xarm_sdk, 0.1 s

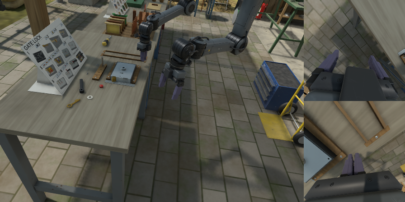R 272 -239 54, 0 0 -100, -94 -34 0, 8. L 441 253 179, 18 0 -98, 0 -100 0, 94. Base. Camera 970 837 761, -46 -61 -64, -84 54 10
right.set_servo_cartesian([272.2, -238.6, 54.1, -179.8, 0.0, -70.4])
right.set_gripper_position(73)
left.set_servo_cartesian([440.9, 252.8, 179.3, 179.8, -10.1, 0.0])
left.set_gripper_position(850)
base.move(0.0, 0.0, 0.0)

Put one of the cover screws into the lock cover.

right.set_servo_cartesian([274.3, -236.9, 100.1, -177.6, -0.7, -68.2])
right.set_gripper_position(3)
left.set_servo_cartesian([440.9, 253.0, 179.4, 179.9, -10.1, 0.0])
base.move(0.1, 0.2, 0.0)
